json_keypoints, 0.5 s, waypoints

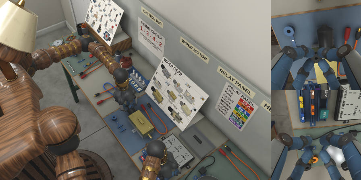R 427 -514 158, 19 -15 -97, 68 -70 24, 30, tips 0 -25 179, 25 0 179, 0 25 179, -25 0 179. L 505 -46 135, 6 -4 -100, 80 60 2, 18, tips 0 19 178, 18 0 178, 0 -19 178, -20 0 178. Base. Camera 76 -760 1338, 35 51 -78, 81 -58 -1
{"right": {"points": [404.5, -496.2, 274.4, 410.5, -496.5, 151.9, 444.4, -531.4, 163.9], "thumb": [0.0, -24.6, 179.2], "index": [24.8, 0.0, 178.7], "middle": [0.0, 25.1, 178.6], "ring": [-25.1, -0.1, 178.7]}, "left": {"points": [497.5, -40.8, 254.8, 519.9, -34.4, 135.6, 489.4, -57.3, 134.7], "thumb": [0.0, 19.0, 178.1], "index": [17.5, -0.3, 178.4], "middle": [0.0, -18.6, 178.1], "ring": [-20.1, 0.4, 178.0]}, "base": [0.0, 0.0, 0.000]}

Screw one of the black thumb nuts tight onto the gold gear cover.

{"right": {"points": [404.2, -495.9, 274.5, 410.4, -496.1, 152.1, 444.3, -531.1, 164.2], "thumb": [0.0, -24.4, 179.1], "index": [24.1, 0.4, 178.8], "middle": [-0.5, 25.1, 178.4], "ring": [-25.8, -0.2, 179.0]}, "left": {"points": [511.8, -86.1, 221.9, 517.4, -76.6, 101.8, 507.4, -97.8, 102.0], "thumb": [0.0, 10.9, 173.7], "index": [3.9, -0.3, 170.7], "middle": [0.1, -5.7, 171.2], "ring": [-7.5, 0.2, 171.1]}, "base": [0.0, -0.1, 0.000]}
